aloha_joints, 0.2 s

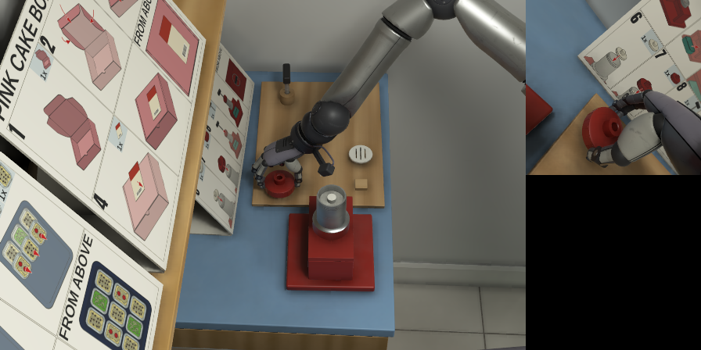R joints 127 38 17 98 62 25 -92, 568 -250 33, 0 0 -100, 99 -16 0, 53, tips 12 6 104, 20 71 105, 5 71 105, -9 34 51. Torso joints 773. Base. Camera 615 860 1352, -1 -65 -76, -100 7 -4
[2.211, 0.663, 0.305, 1.717, 1.081, 0.430, -1.598, 0.65, 0.012, 0.006, 0.104, 0.020, 0.071, 0.105, 0.005, 0.071, 0.105, -0.009, 0.034, 0.051, 0.773, 0.000, 0.000, 0.000]

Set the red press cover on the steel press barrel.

[2.328, 0.644, 0.251, 1.747, 1.266, 0.384, -1.792, 0.47, 0.014, 0.028, 0.102, 0.019, 0.058, 0.104, 0.005, 0.060, 0.103, -0.009, 0.035, 0.049, 0.773, 0.000, 0.000, 0.000]
